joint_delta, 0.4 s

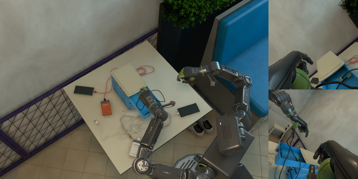R joints 51 67 -17 120 93 -56 2, 460 -215 334, 42 40 -81, 59 56 58, 8, tips 18 31 106, 18 64 107, 6 43 74, -10 40 66, -21 39 59. L joints 105 31 -86 106 43 -61 67, 576 1 323, 51 -18 -84, -78 32 -54, 49, tips 15 -3 124, 15 -91 125, 7 -43 74, -10 -41 66, -21 -39 60. Torso joints 307. Base. Camera 83 658 1812, 33 -38 -86, -78 -63 -2

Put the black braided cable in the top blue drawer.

R499500500499501500499500t500500500i500500500m500500500r500500500l500500499 L550652510510840574178499t500500500i500500501m500500499r500500500l501500499 B500500500
